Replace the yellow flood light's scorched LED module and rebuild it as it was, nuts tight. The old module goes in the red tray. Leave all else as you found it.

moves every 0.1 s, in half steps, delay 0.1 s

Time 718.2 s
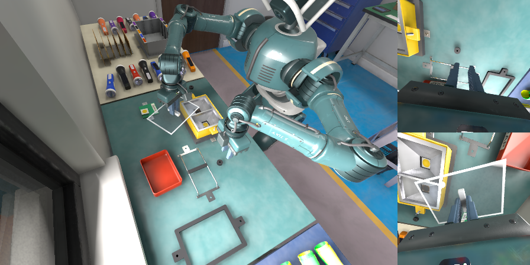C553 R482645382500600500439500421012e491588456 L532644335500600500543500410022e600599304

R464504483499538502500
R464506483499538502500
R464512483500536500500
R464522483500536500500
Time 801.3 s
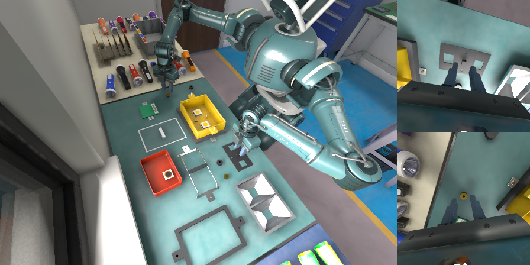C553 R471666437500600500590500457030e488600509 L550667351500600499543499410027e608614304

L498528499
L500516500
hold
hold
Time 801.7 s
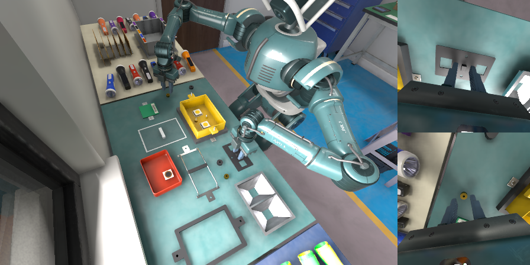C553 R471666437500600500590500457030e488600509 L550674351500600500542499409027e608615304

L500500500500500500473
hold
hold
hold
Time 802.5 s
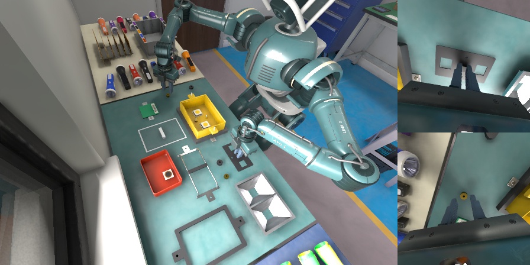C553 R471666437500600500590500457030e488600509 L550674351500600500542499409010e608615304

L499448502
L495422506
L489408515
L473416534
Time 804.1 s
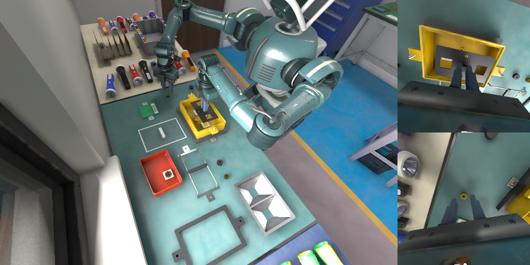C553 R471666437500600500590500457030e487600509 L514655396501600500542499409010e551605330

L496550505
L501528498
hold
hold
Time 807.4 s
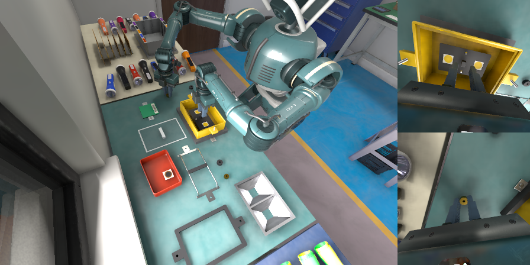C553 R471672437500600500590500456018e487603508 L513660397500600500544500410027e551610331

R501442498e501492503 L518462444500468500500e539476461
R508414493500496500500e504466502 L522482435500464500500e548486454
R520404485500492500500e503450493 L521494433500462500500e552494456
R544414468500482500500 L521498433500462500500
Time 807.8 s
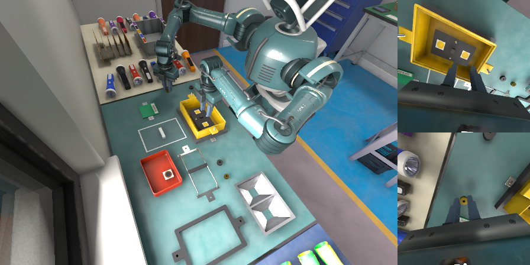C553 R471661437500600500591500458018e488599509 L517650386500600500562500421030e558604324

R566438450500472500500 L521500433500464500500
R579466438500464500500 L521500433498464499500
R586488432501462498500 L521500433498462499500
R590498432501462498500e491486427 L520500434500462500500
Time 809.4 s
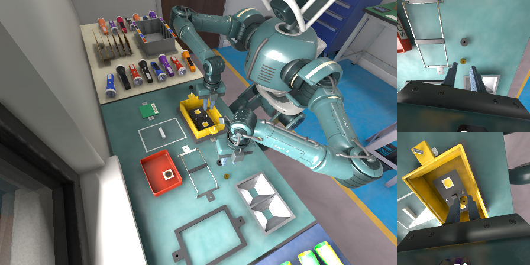C553 R520657400500600500597500524018e487593466 L535655329500600500598500520030e605608303

L502552492
L500530500
hold
hold
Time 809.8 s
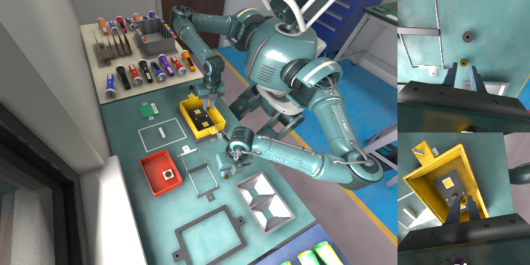C553 R519657400500600500597500524018e487593466 L536666326500600500597500525030e607611303

hold
hold
R498520499
R498538499
R498538499
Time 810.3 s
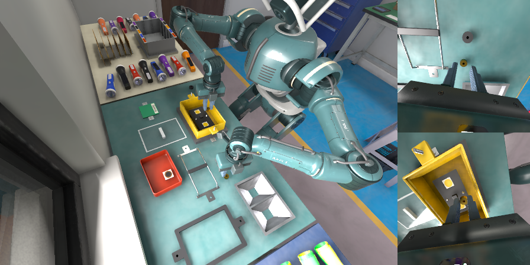C553 R519658400500600500597500524018e487594466 L536666326500600500597500525030e607611303

R500528500
R500524500
R500520500
hold
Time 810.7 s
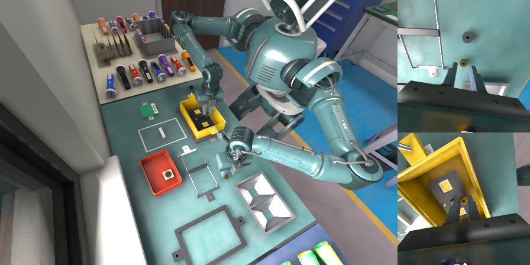C553 R519665400500600500597500524018e486598466 L535666326500600500597500525030e607611303

hold
hold
R501506498500542500500
R501506498500586500500
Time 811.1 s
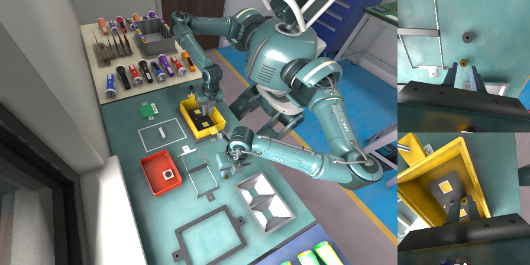C553 R519666400500600500598500521018e486598466 L536666326500600500597500525030e607611303

R501506498499604502500e501492498
R499506497499604502500
R498506499499604502500
R498506499499606502500
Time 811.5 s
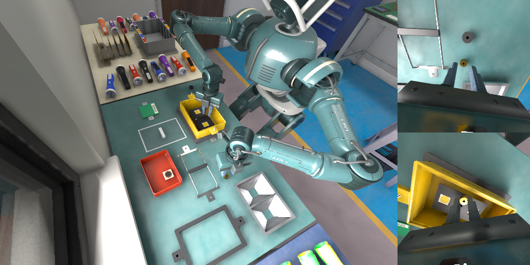C553 R519666400501600500586500449018e486597465 L536666326500600500597500525030e607611303

R498506499499606502500e501492498
R498504499499606502500
R498504499499606502500
R498504499499606502500
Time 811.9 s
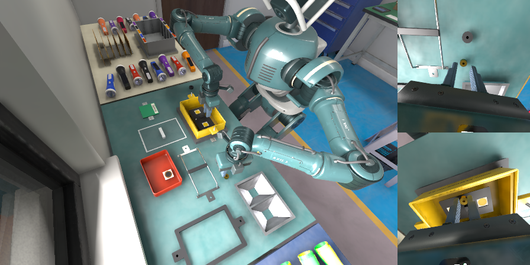C553 R519666400501600500525500403018e486596465 L536666326500600500597500525030e607611303

R498504499499606502500e504488497
R497504501499606502500
R497504501499606502500
R497504501499606502500
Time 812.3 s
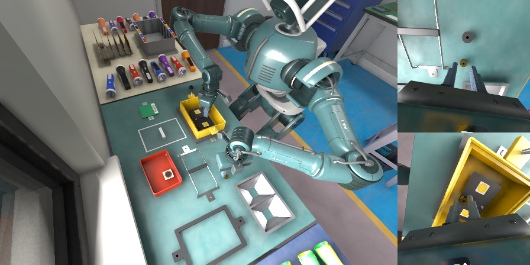C553 R519666400501600500450500413018e487594465 L536666326500600500597500525030e607611303

R497504501499606502500
R497504501499606502500e504486497
R497504501501606503500
R497504501501606503500
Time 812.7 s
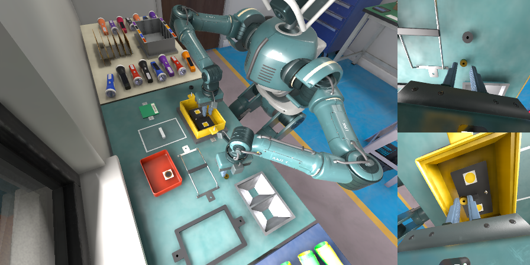C553 R519666400501600500404501473018e487592465 L536666326500600500597500525030e607611303

R499504502501606503500
R499502502501606503500
R499502502501606503500e506480496
R499502502501606503500 Le500496500
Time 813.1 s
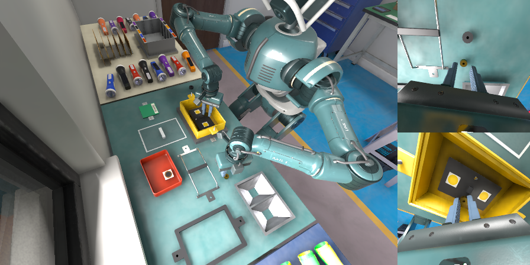C553 R519666400501600500413501548018e488590464 L535666326500600500597500525030e607611303

R499502502501604503500
R499502502501604503500
R499502502501604503500
R499502502501604503500
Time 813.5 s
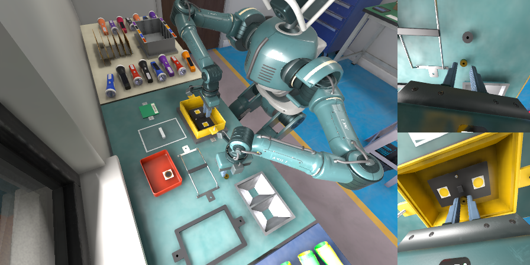C553 R519666400501600499472501596018e489587464 L535666326500600500597500525030e607611303

R499502502502604501500
R500502500500606500500
R500502500500606500500
R500502500500598500500
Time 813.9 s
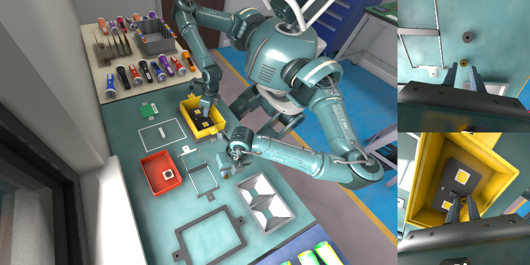C553 R519666400500600500547500588018e490584463 L535666326500600500597500525030e607611303

R498502499500560500500
R498502499500522500500
hold
hold
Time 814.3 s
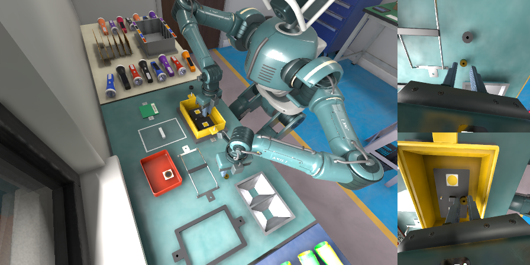C553 R519666400500600500576500565018e491582463 L536666326500600500597500525030e607611303

R498502499500500500510
R498502499500500500508
hold
hold
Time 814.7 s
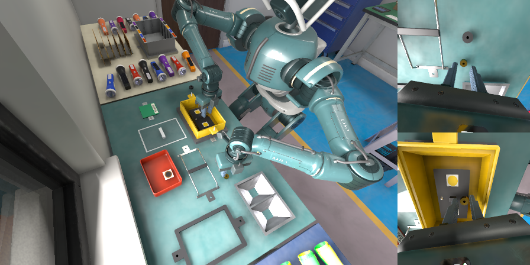C553 R519666400500600500576500565026e491582463 L535666326500600500597500525030e607611303

R500498500500492500500
R500498500500456500500
R500498500500416500500e499506502
R502498501500398500500
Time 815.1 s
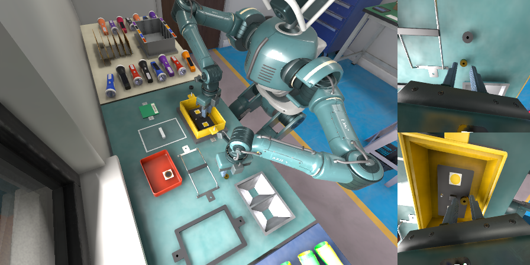C553 R519666400500600500560500580026e490583463 L535666326500600500597500525030e607611303

R502498501502394501500
R500498500502394501500
R499498497501394498500
R500500500501394498500
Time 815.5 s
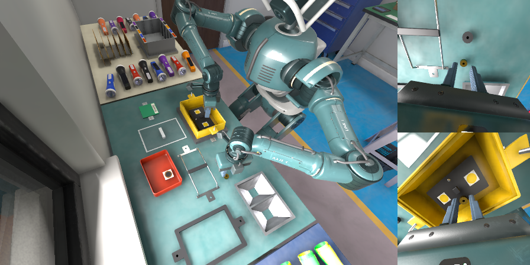C553 R519665400500600500486500599026e489585463 L535666326500600500597500525030e607611303

R500500500500394500500
R500500500500394500500
R500500500500394500500e497508501
R500500500500396500500
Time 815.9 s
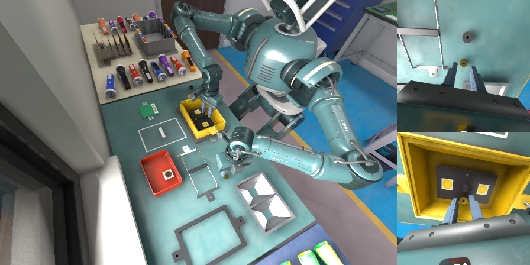C553 R519665400500600500420500560026e488589464 L535666326500600500597500525030e607611303

R500500500503396499500
R500502500503394499500
R500500500500394500500
R502500501500394500500
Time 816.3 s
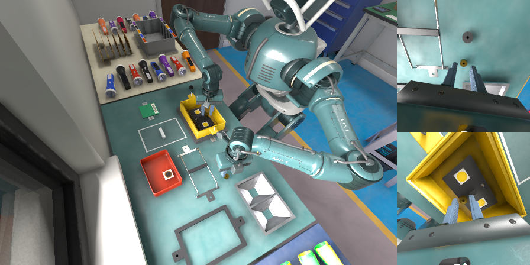C553 R519665400500600500401500486026e487591464 L535666326500600500597500525030e607611303

R500500500501394498500e499504502
R501500498501394498500
R500500500500394500500
R500500500500394500500
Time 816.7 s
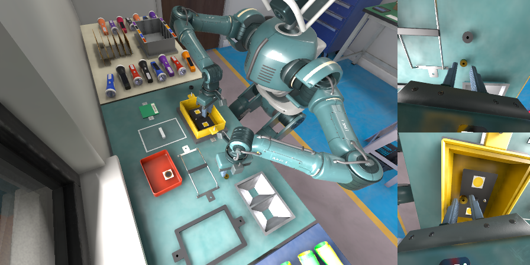C553 R519665400500600500440500420026e487593465 L535666326500600500597500525030e607611303

R500500500500394500500
R500500500503394499500
R500500500503394499500
R500500500500396500500e500502500
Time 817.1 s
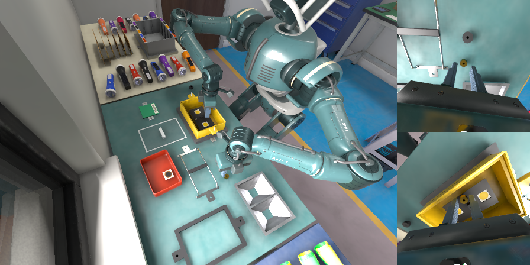C553 R519665400500600500514500401026e487596465 L535666326500600500597500525030e607611303

R500500500500396500500
R500500500501394498500
R500502500501394498500
R500500500500394500500
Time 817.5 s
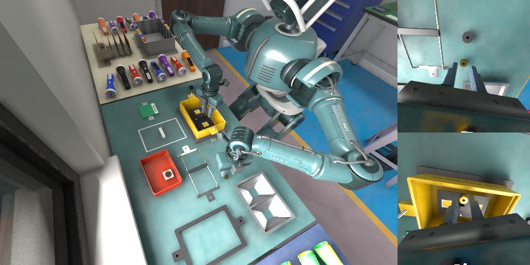C553 R519665400501600500580500440026e486597465 L535666326500600500597500525030e607611303

R500500500500394500500e501500498
R500500500502394501500
R500500500500402500500
R500500500500438500500
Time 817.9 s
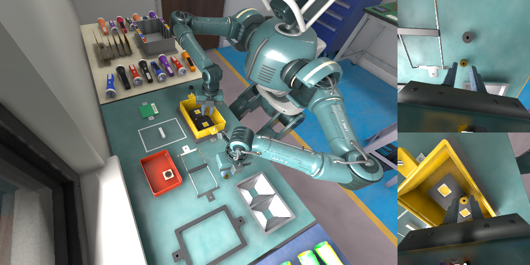C553 R519665400500600500599500513026e486598465 L535666326500600500597500525030e607611303

R500500500500476500500
hold
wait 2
R500502500
R501504503500502500474
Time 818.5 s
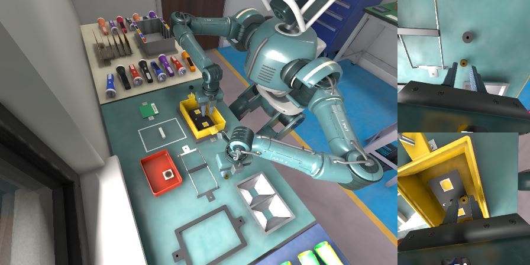C553 R519665400500600499595500532026e486598466 L535666326500600500597500525030e607611303

hold
R500500500
hold
R500500500500506500500
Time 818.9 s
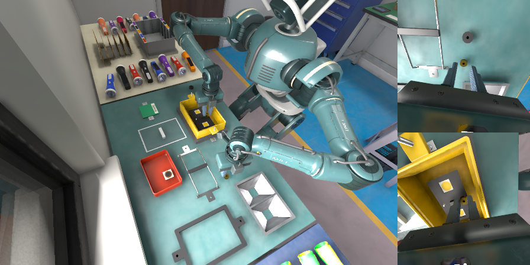C553 R519666400500600499595500531017e486599466 L535666326500600500597500525030e607611303

R500500500500542500500
R500500500500582500500
R500500500500602500500
R500500500500606500500e501492498
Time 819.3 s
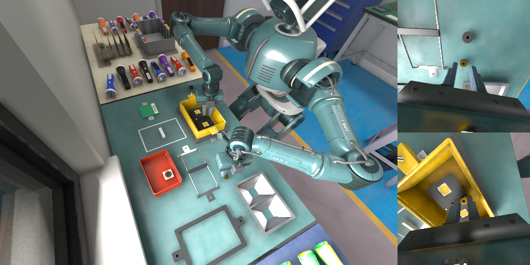C553 R519666400500600500600500501017e486599466 L535666326500600500597500525030e607611303

R500500500500606500500
R498500499499606502500
R498500499499606502500e503488499
R498500499499606502500
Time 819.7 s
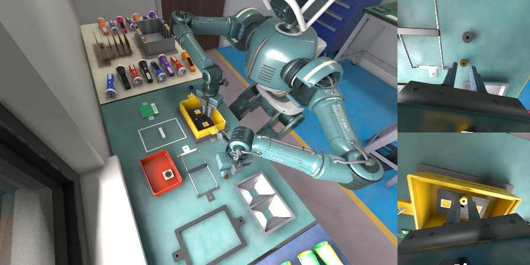C553 R519666400500600500571500430017e486597465 L536666326500600500597500525030e607611303

R498500499499606502500
R498498499499606502500
R497498501499606502500
R497498501499606502500
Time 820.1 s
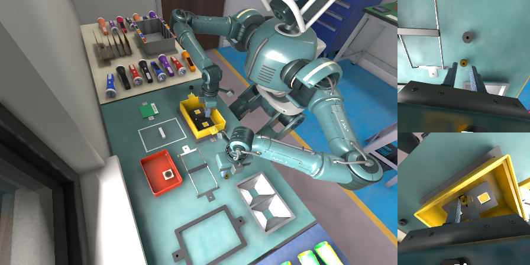C553 R519666400501600500501500400017e487596465 L535666326500600500597500525030e607611303

R500498500499606502500e504482497
R500498500501606503500
R500498500501606503500
R500498500501606503500
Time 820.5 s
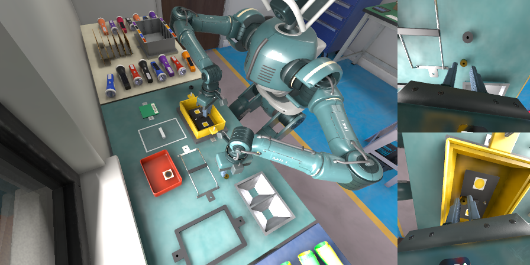C553 R519666400501600500429501429017e487593465 L535666326500600500597500525030e607611303

R500498500501606503500
R500498500501606503500
R499498502501606503500
R499498502501606503500
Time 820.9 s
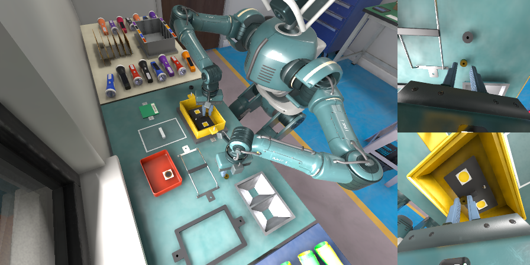C553 R519666400501600500400501500017e487592465 L535666326500600500597500525030e607611303

R502498501501606503500e504482495
R502498501501606503500
R500498500501604503500
R499498502501606503500
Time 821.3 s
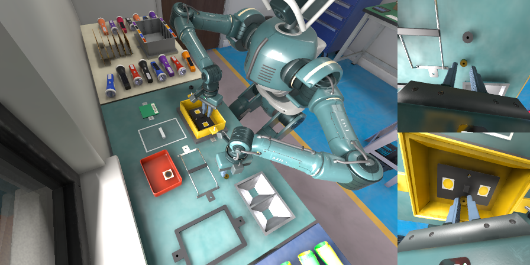C553 R519666400501600499429501571017e488590464 L535666326500600500597500525030e607611303

R500498500501606503500
R500498500501606503500e509478491
R500498500501606503500
R500498500501606503500
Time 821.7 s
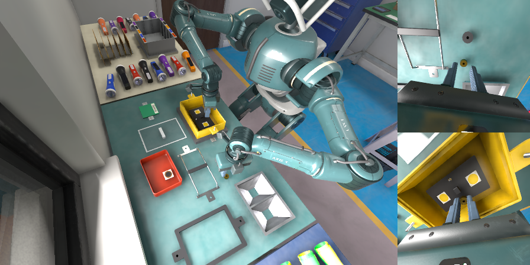C553 R519666400501600499500501600017e489587464 L535666326500600500597500525030e607611303

R500498500501606503500
R500498500501598503500
R498498499502562501500
hold
